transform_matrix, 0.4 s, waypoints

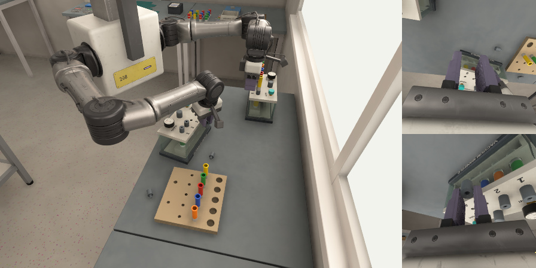R 451 29 155, -18 12 -98, -26 -96 -7, 17. L 520 200 259, 0 0 -100, 48 -88 0, 26. Base. Camera 928 -518 739, -50 55 -67, 74 68 1
right matrix: 0.949 -0.262 -0.178 0.451 -0.243 -0.963 0.119 0.029 -0.203 -0.070 -0.977 0.155; gripper: 0.017
left matrix: 0.877 0.481 -0.003 0.520 0.481 -0.877 0.000 0.200 -0.003 -0.001 -1.000 0.259; gripper: 0.026
base: 0.000 0.000 0.000

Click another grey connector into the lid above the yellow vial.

right matrix: 0.993 -0.109 -0.036 0.366 -0.109 -0.994 0.023 0.083 -0.038 -0.019 -0.999 0.176; gripper: 0.000
left matrix: 0.877 0.481 -0.003 0.520 0.481 -0.877 0.000 0.200 -0.002 -0.001 -1.000 0.259
